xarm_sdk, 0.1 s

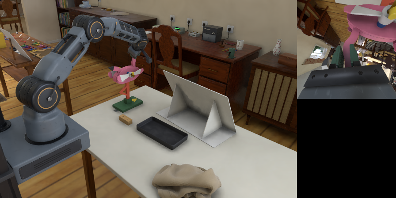R 703 197 1104, 37 62 -70, -88 0 -47, 20. Base. Camera -228 -827 1556, 63 62 -47, 70 -71 1
arm.set_servo_cartesian([702.7, 196.6, 1103.5, -146.0, 33.0, -69.8])
arm.set_gripper_position(181)
base.move(0.0, 0.0, 0.0)

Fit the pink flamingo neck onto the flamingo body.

arm.set_servo_cartesian([702.8, 196.7, 1097.4, -146.0, 33.0, -69.9])
arm.set_gripper_position(0)
